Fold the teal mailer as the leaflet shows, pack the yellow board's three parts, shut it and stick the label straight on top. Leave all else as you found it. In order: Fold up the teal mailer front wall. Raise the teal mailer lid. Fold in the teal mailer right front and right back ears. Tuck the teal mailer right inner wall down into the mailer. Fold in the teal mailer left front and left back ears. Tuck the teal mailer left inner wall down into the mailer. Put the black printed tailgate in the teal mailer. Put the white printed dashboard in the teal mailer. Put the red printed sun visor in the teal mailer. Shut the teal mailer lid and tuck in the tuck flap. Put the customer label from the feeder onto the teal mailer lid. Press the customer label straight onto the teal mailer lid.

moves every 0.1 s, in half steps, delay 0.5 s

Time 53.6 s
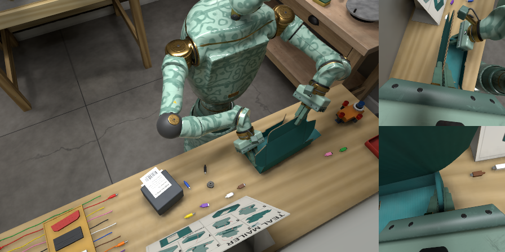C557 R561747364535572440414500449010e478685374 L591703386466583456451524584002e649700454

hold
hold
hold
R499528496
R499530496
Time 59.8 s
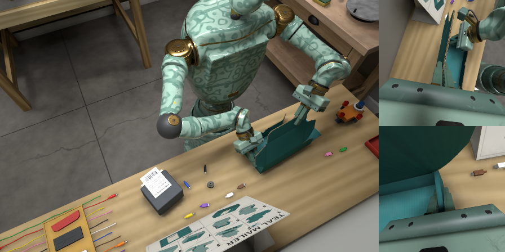C557 R561749364536572440414501449011e478686374 L591703386467584456451525584002e648699454

R497530497
hold
R497530497
hold
hold
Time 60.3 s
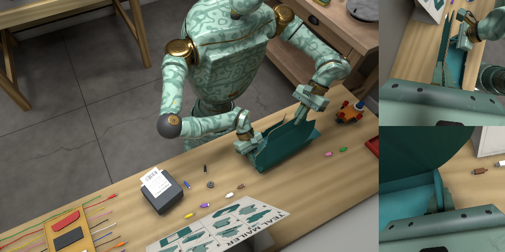C557 R561750365535573442414501449010e478686374 L591703386467584456451525584002e648699454

hold
R499530496
hold
hold
hold
hold
hold
hold
R499532496
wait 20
R499518496493500498514
R499504496
R501490496
R501482497
R501484497492500496500
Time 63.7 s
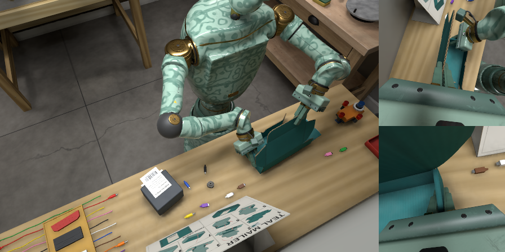C557 R561750365535574443414501449010e478685374 L591703386467584456451525584002e648700454

R502492499
hold
hold
R498506501500500500476
R497510499
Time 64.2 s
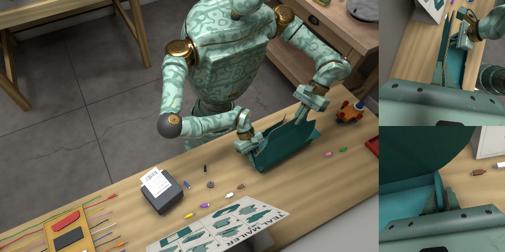C557 R561747364535573441414500449024e478684374 L591703386467584456451524584002e649699454

hold
hold
hold
R496510499505500509511
R496514499509500516500
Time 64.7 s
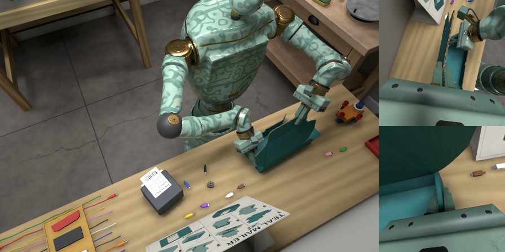C557 R561747364535572440414500449009e478685374 L591703386467584456451524584002e648699454

R497518499511500522500
R502508499510500518500e527478498
R501504502508500510500
hold
R500500500501500502500
R500500500
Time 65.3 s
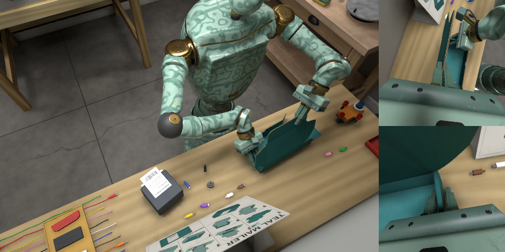C557 R561749364530577443414497449020e480684374 L591703386467584457451524584002e649699454

hold
R500500500500500500480
hold
R497502499
hold
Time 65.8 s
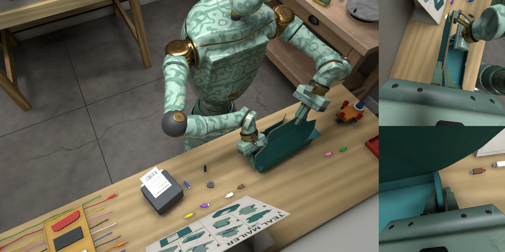C557 R561750364525581447414493449020e483681373 L591703386467584457451524584002e649699454

hold
R497502499
hold
hold
R497506499490500501505
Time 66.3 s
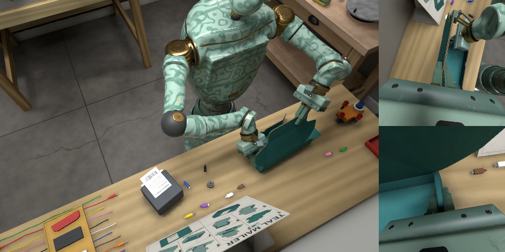C557 R561750364527581448414495449009e481682374 L591702386466583456451524584002e649700454

R497510499484500497500
R497518499483500493500
R497524499487500494500
R497526499491500497500
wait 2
R494518502492500496510 L509500489510500505500
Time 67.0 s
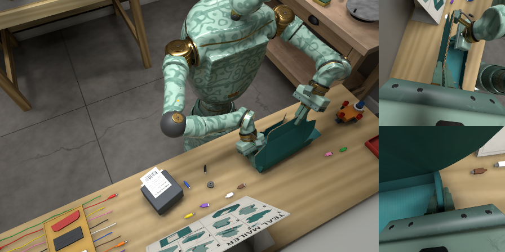C557 R561750364529578444414495449010e481683374 L591703386467584457452524584002e648699453

R493512504493502492504 L516496478518500511500
R494506508492502490500 L521496468526500515500
R494502506492502488500 L524496465528498514500
R496502506 L524498465528498516500
L523500463528498516500
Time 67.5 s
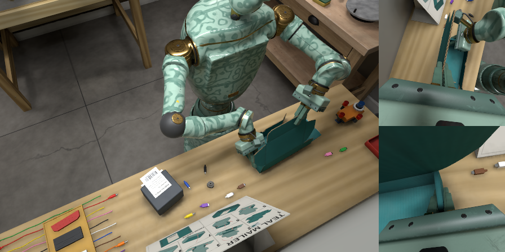C557 R561750364530576443414496449014e480684374 L591703386467584457452524584002e648699453

L525502462528498516500
L524504465528498514500
L522506470525498513500
L517506475520498510500
L510504486512498504500
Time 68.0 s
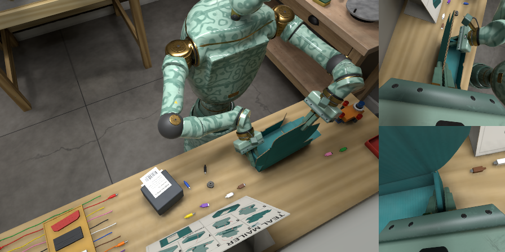C557 R560749365533574441413500451014e479685374 L596701378455586477451497587002e644691446

L504502494504498501500
hold
hold
L501498502500498500540
L504494505499498498540
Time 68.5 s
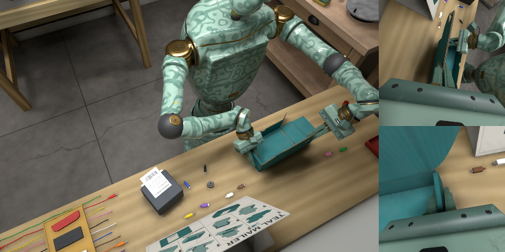C557 R561749365534573441413500451014e478685374 L600702370445583496453473584002e635683439

L518494528494500489540
L531496555489500480540
L543500578485500475540
L547500590485500473528
L538504597489496474500
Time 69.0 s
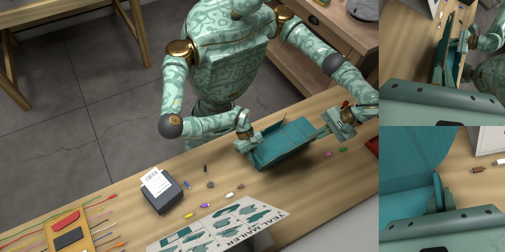C557 R561749365534573441413500451014e478686374 L601702370444583495452473583032e636683439

L523510600495492478500e558510580
L502516602504486486500e547506573
L487526601510482492500e538502565
L482544592511478494500e531508561
L486562578510474492500e523520556
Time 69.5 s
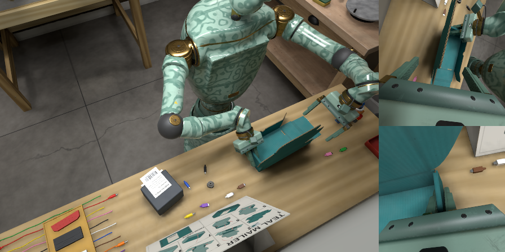C557 R561749365534573441413500451014e478686374 L610701386461591485447492585110e654687457

L492582559508474493500
L499592542504474492500
L506588530501476491500
L505572522500480494500
L502542512
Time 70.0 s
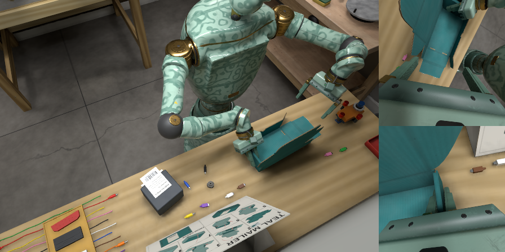C557 R560749365534573441413500451014e478685374 L610709410474595482434496575110e664690474

hold
hold
hold
hold
hold
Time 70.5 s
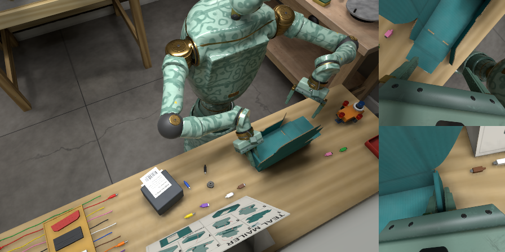C557 R560749365534573441413500451014e478685374 L611730419484596479420500559110e665699483

L497500499
hold
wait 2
R498508501497500499493 L501530502
L501562504
L503578503496500501500e489558531
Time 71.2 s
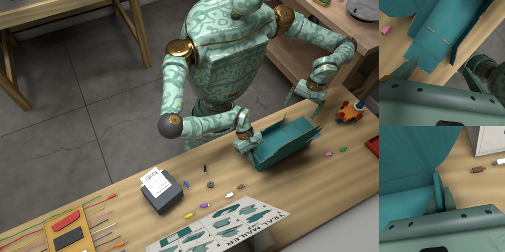C557 R560749365534573441413500451014e478685374 L611730419484596479420499559110e665699483

L507572496491498503500
R500508500495498497500 L518550479484496509500
L532524462478498516500
R498508501 L536508450474500517500
L530500444472502518500
L518498439472508518500
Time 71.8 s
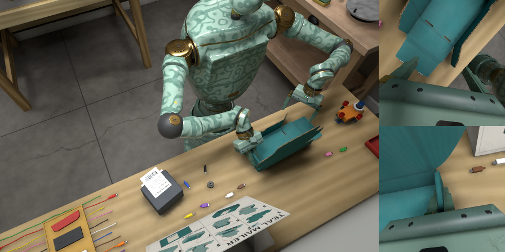C557 R560749365533573441413500451010e478685374 L611743420483596478420500559110e663709488

L508496442476514516500
L498496461485522511500
L491496478492530507500
L485496488495536504500
L485496492496536501500
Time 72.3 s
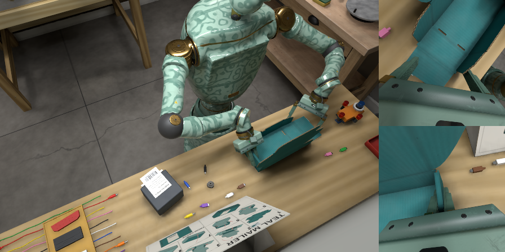C557 R560749365533573441413500451010e478685374 L618748409470586460420500560110e661716496

L479494507499530496500
L474492517499522492500
L482494515498512494500
L492498507
L498500501500500500500
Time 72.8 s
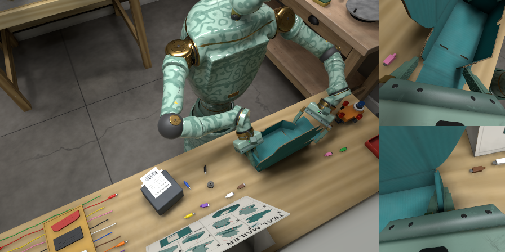C557 R560749365533573441413500451010e478685374 L616747401451579464441500580110e659718490

hold
L497498499499500498490
L494498502494496494490
L492496501489490487490
L482498496492488482490
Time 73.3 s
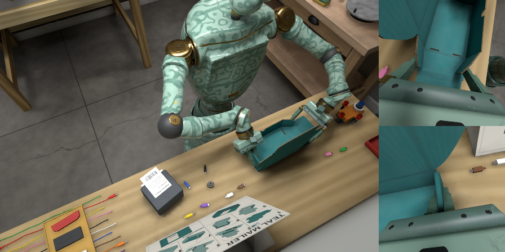C557 R560749365534573441413500450009e478685374 L613746404450581468449503586110e659718489

L473498490498490480493
L463498483506500487495
L458498480515508495500e480500435
L454500475519510500500
L449500475517508501500
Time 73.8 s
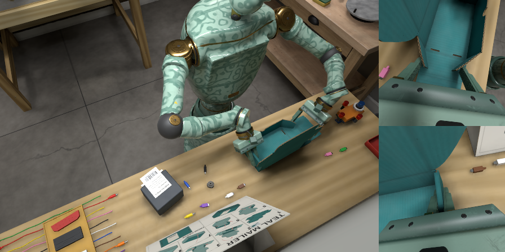C557 R560749366534573441413500450009e478686374 L611746403459583462445511583090e659718490

L446500471512506498500
L447500473509504497500
L467500482
hold
L497500499
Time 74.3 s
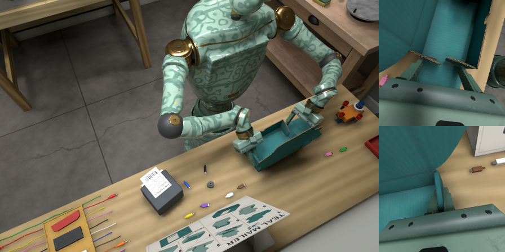C557 R560749365533573440413500451009e478686374 L603746399464589471448507585086e655717475

L503498501
L521498512
L546498525
L562498534
L565498537
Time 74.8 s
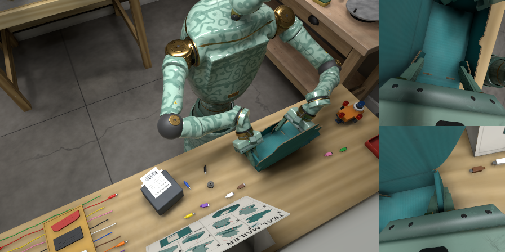C557 R560749365534573441413500450009e478686374 L595746395465591477450503587085e651716467

L560498535
L552496529
L531498517
hold
hold
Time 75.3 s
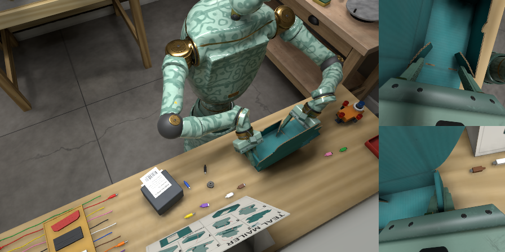C557 R560749366534573441413500450009e478686374 L605745400465591476450503587085e657714477

hold
hold
L519488506500490506464
L540478514501482515500
L558470521502476520500
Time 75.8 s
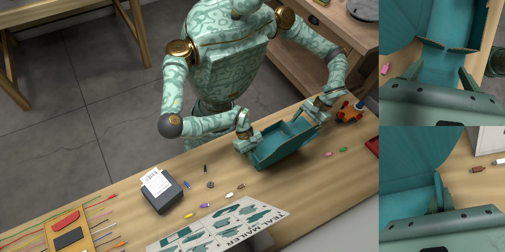C557 R560749366534573441413500450009e478686374 L613745405464590477450503587085e660713483

L563468523503476522500e517484558
L564466523503474522500
L565470525502476520500
L566490527501482515500
L563512530501490508500
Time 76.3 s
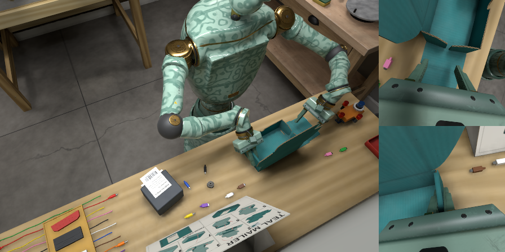C557 R560749366534573441413500450009e478686374 L619742407461588474443499582049e663710490

R499508498498500494500 L546534525501496504500
R499508498501500491500 L526542515
R497508499504500486500 L511530507
R497506497507500483500
R497506497508500480500 L500502500
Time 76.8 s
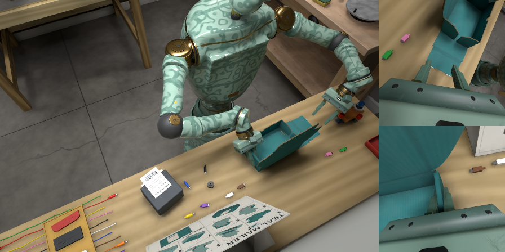C557 R560749366534573441413500450009e478685374 L635736414452581467429487570049e666706504

R497506497508500480500
R497506499507500483500e470508506
R499506498504500486500 L497498497500498500500
L479500488503494501500
L461498479504490505500
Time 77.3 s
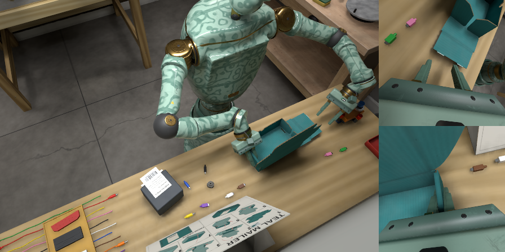C557 R560749365540573444414510450009e472687375 L641743417451581467429486569049e666707507

L464482480507484508500
L477464487508478512500
R502506499493502504500 L485466494509474516500
R502506499489500510500 L487480498509470520500
R504506501488500515500 L484494497511470522500
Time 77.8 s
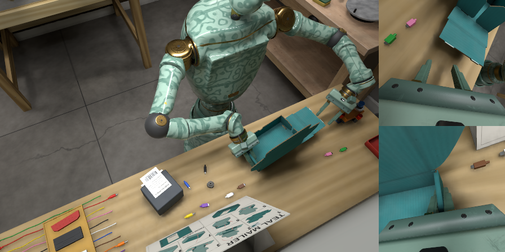C557 R559749365548571449415522451009e467687376 L638743415452581466427485567049e666708505

R504508501486500515500 L480500496511470522500
R504508501486500515500 L475504494513470521500
R504508501488500515500 L473506494513470521500
R503508501490500509500 L470500491513470521500
R502508499493500504500 L467494490513472521500
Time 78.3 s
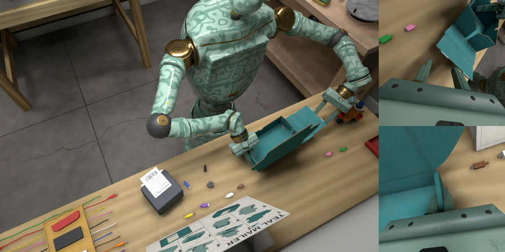C557 R559749365544572446414516451009e471687375 L632737413449577461417470548049e666706506

L464488487513472521500
L463488485515472520500
L463488483515472520500
L462490481516472522500
L463494478516472522500
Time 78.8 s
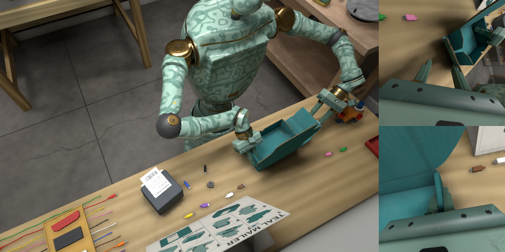C557 R560749365534573441413501451009e478686374 L626737412447572456416450520049e666707507

L465498476516472522500
L462504475516474522500
L460510475515474520500
L458518474510478511500
L456522475504482501500
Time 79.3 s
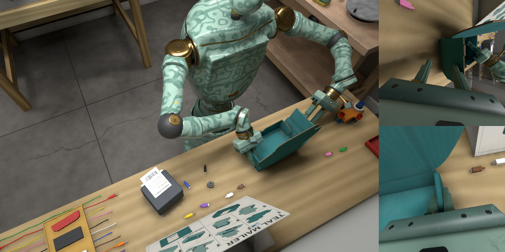C557 R560749365533573440413500451009e478686374 L616735408445568452425434491049e665708503

L460522475500486487500
L468518475501488477500
L480514477502488468500
L490516482503488463500
L498516488503488463500
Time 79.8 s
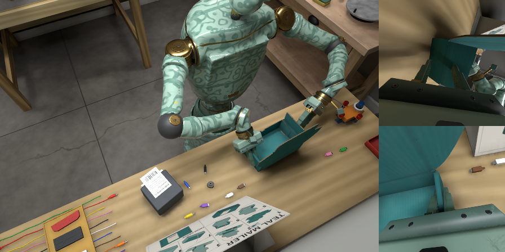C557 R560749365533573440413500451009e478686374 L606737401446566447441426468050e663713495

L501516489501488464500
L502516487500488462500
L503516489500490462500
L503516489500492462500
L503516489500494462500
